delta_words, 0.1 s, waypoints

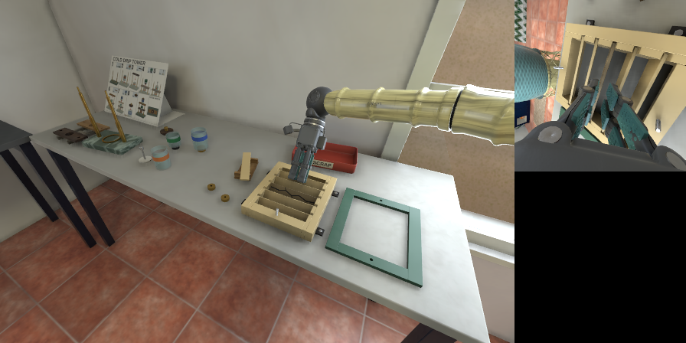R 126 429 568, -28 81 -51, 39 59 71, 16. Base. Camera 498, 0 59 81, 100 0 0

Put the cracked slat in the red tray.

R left 5 down 15 near 10 tipaway 0 B500500499
